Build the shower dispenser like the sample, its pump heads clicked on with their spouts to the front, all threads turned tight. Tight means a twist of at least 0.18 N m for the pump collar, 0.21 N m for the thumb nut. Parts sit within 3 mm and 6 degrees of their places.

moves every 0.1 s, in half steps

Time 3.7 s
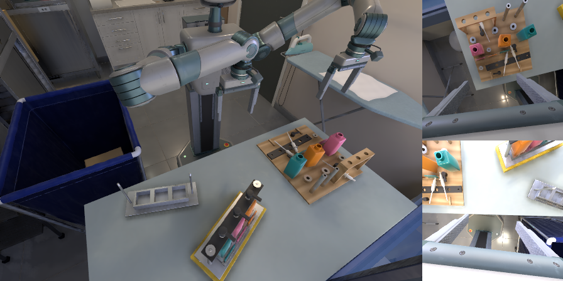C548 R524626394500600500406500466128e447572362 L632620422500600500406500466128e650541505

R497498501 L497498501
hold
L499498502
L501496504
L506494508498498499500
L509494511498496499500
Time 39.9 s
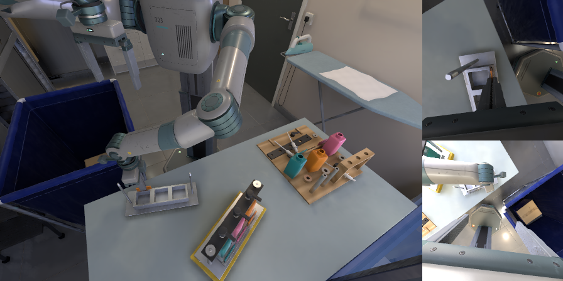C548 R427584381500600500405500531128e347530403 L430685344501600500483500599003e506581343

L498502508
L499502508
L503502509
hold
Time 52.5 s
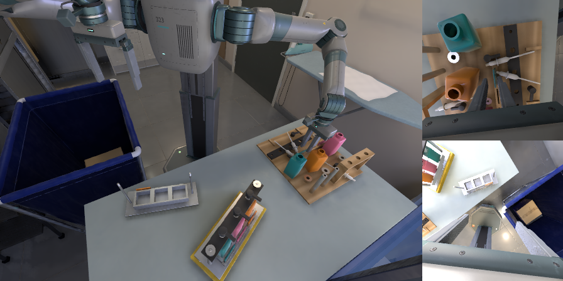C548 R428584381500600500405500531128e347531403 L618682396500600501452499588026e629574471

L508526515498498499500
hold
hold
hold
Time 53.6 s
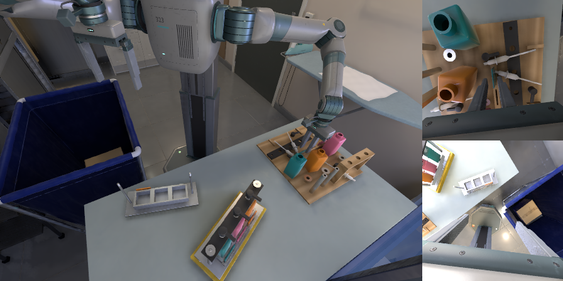C548 R428584381500600500405500531128e347531403 L618684397500600500451500587026e629575472

hold
L499498502
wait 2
L498506508500506500500
L496516513500510500500e499506496
L496526513e499510496
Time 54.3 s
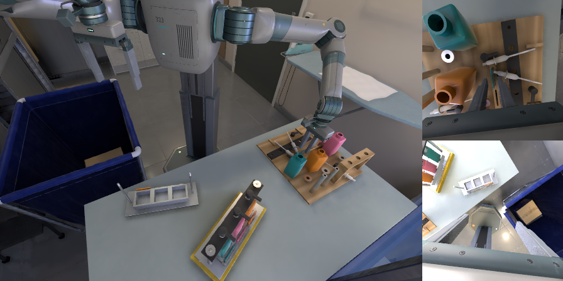C548 R428584381500600500405500531128e347531403 L618685398500600500454500589026e629575472

L497528510e499516491
L499520504
hold
hold
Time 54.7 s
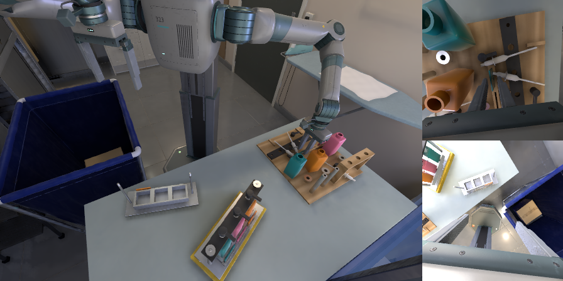C548 R428584381500600500405500531128e347531403 L618689399500600500455500589026e629577471

L499500504501500498474
hold
hold
hold
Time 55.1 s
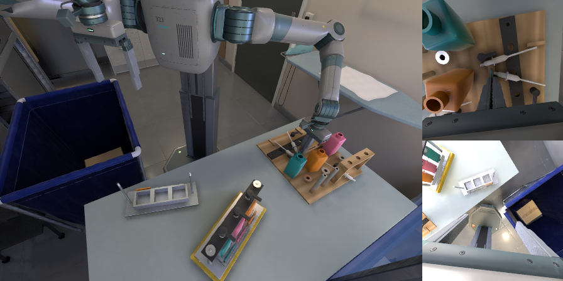C548 R427584381500600500405500531128e347531403 L618689399500600500455500589003e629577471

hold
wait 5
L499474502
L497444501e499480515
L493406496e499468523
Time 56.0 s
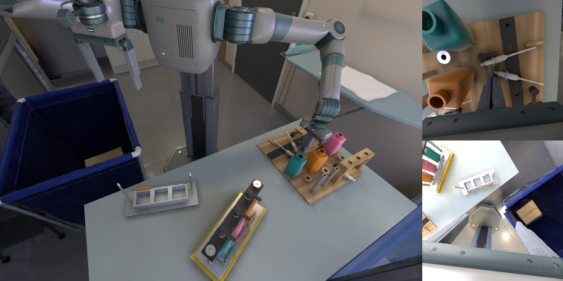C548 R428584381500600500405500531128e347531403 L618686399500600500455500589003e629576472

L485380487500502500500e500462519
L472370470e505462497
L457372450500504500500e511468474
L444382433500504500500e516476446
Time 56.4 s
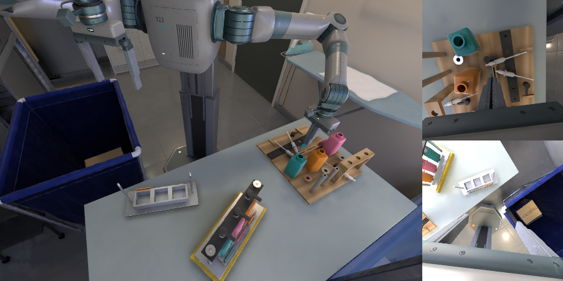C548 R427584381500600500405500531128e347531403 L616669396500600500455500590003e629570473

L433392421500506500500e519482424
L421408415e519488403
L410420409500506500500e517492379
L400436406500506500500e513492363
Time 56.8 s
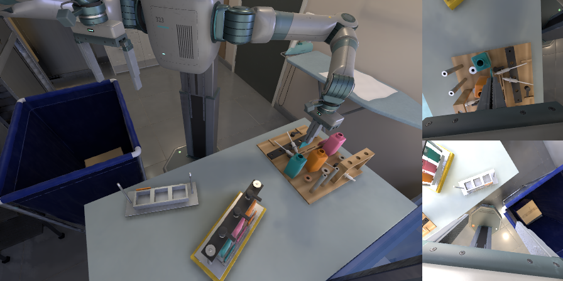C548 R428584381500600500405500531128e347530403 L604652382501600500458500591003e632568460

L394446406499508502500e507494357
L389450409499508502500
L385450416499508502500
L380448423500508500500
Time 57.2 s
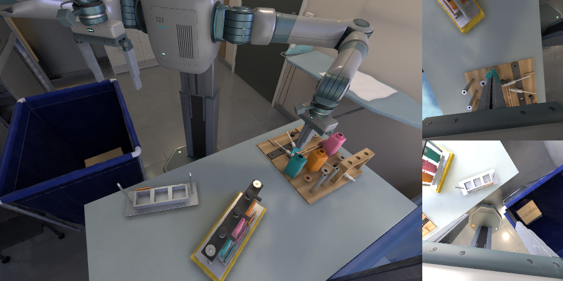C548 R428584381500600500405500531128e347530403 L587644367500600500462500592003e633566437

L378446430500506500500
L374446434500506500500
L376446434500506500500
L374448435499508502500
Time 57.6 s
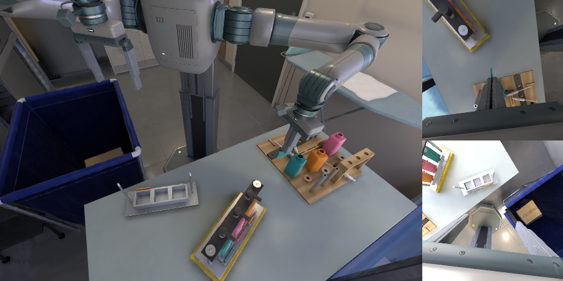C548 R427584381500600500405500531128e347530403 L567636355501600501465500594003e628562414

L371450439499508502500
L366460446499508502500
L359472454500508500500e418466357
L354486465500508500500
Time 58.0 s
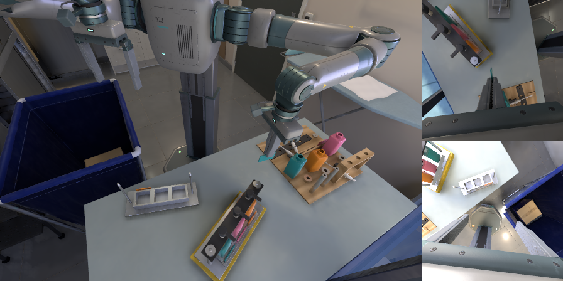C548 R428584381500600500405500531128e347530403 L547629346500600501469500595003e618558391

L351494474500508500500
L351504485499508502500
L351514493499508502500
L351522504499508502500e386494391
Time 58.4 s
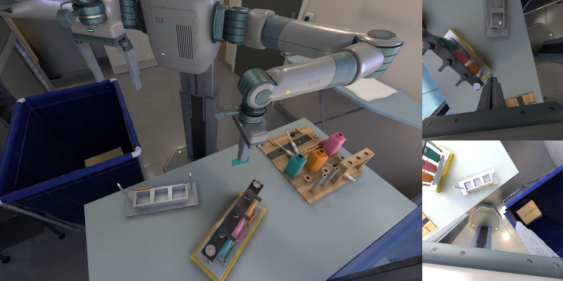C548 R427584381500600500405500531128e347530403 L523630342501600501473499596003e602554371

L351530512499508502500e378498397
L353534519499506502500e371500405
L355540524499506502500
L357542525499506502500
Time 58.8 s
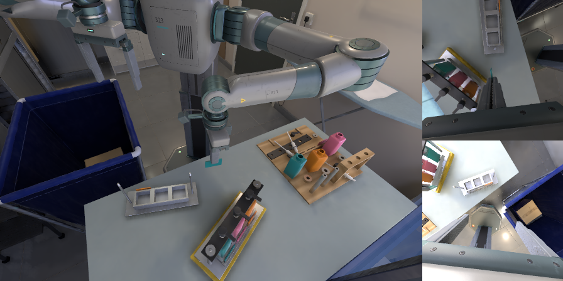C548 R427584381500600500405500531128e347531403 L500635344501600501477499597003e583554355

L360548528499508502500
L369564528
L384584527500506500500
L406604524e394562463
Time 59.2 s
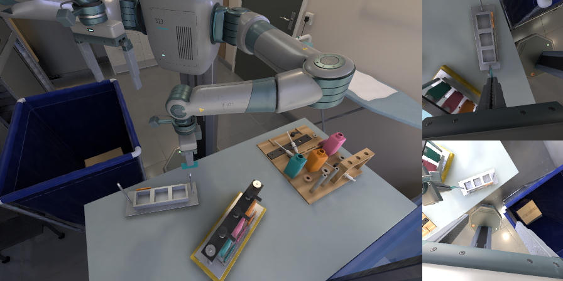C548 R427584381500600500405500531128e347531403 L479645347501600501481499598003e562559345

L426622520499504502500
L446632518
L457634515
L468618513497502501500
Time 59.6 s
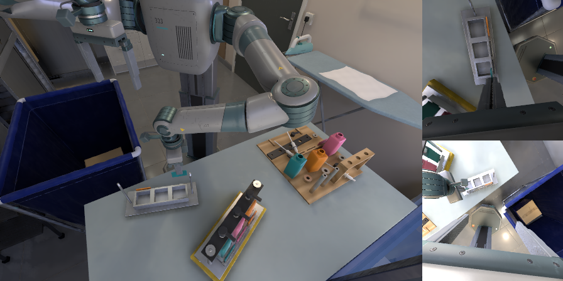C548 R427584381500600500405500531128e347530403 L469665350501600501482499598003e549572342

L475594511
L485558508
hold
hold
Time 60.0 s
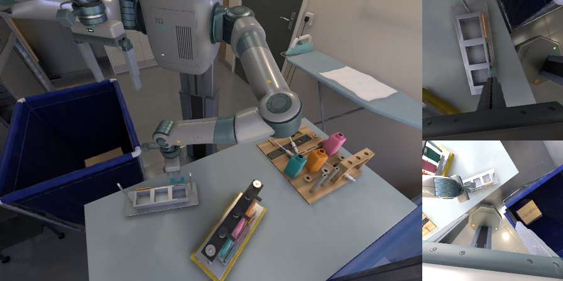C548 R427584381500600500405500531128e347530403 L466677351500600500483500599003e545580342

hold
L501500503
hold
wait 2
L501518503
